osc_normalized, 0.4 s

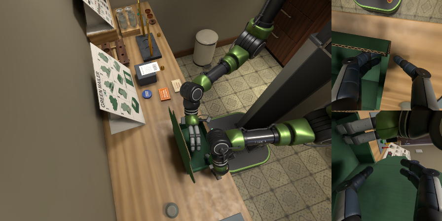R 491 133 926, 20 94 -26, 5 26 96, 61, tips 0 -40 146, 12 38 147, -12 37 146. L 419 210 809, 1 -10 -99, -7 99 -10, 30, tips 0 24 145, 12 -23 146, -12 -23 147. Base. Camera 629 297 1619, -9 -47 -88, -97 25 -4

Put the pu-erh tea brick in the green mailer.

[-0.087, -0.297, 0.089, -0.213, -0.007, 0.001, 0.04, 0.000, 0.000, 0.000, 0.000, 0.000, 0.000, 0.000, 0.000, 0.000, 0.003, 0.012, 0.385, 0.000, 0.000, 0.000, 0.45, 0.000, 0.000, 0.000, 0.000, 0.000, 0.000, 0.000, 0.000, 0.000, 0.000, 0.000, 0.000]
